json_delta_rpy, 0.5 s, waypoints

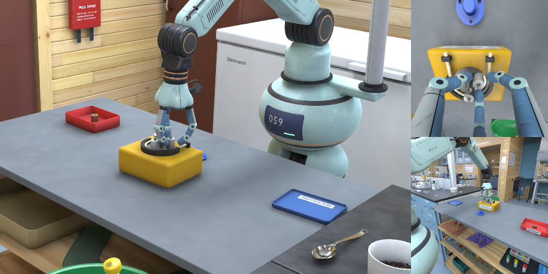R 626 25 98, 2 -2 -100, 44 90 -1, 32, tips 0 -24 146, 21 12 146, -21 11 146. Base. Camera 1761 1098 680, -72 -61 -35, -66 75 5

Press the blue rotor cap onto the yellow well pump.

{"arm": {"position": {"x": -11.7, "y": -2.5, "z": 45.8}, "rotation": {"roll": 0.2, "pitch": 0.1, "yaw": -5.2}, "grip": 0.25, "thumb": {"thumb_x": 0.0, "thumb_y": -2.0, "thumb_z": 0.0}, "index": {"index_x": 0.3, "index_y": -0.4, "index_z": -0.7}, "middle": {"middle_x": -2.0, "middle_y": 1.0, "middle_z": 0.0}}, "base": {"forward": -0.2, "left": 0.4, "turn_left": 0.0}}
